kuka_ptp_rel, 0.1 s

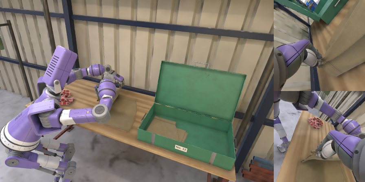R joints 131 25 -70 98 121 -81 -36, 427 42 243, 0 1 -100, -40 92 1, 0, tips 13 34 125, 21 48 125, 3 51 127, -13 48 122. L joints 124 56 -79 66 93 -55 -38, 697 372 138, 23 20 -95, -76 65 -5, 1, tips 15 -37 125, 21 -53 126, 4 -55 126, -12 -48 122. Torso joints 264. Base. Camera 266 -1136 947, 33 81 -48, 93 -35 4

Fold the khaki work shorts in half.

R: PTP_REL {A1 -0.58, A2 0.84, A3 -0.04, A4 -0.76, A5 -0.29, A6 -0.61, A7 -1.26}
R: GRIP(0.0)
L: PTP_REL {A1 -0.14, A2 -0.78, A3 -0.20, A4 -0.19, A5 -0.95, A6 0.72, A7 0.61}
L: GRIP(0.0)
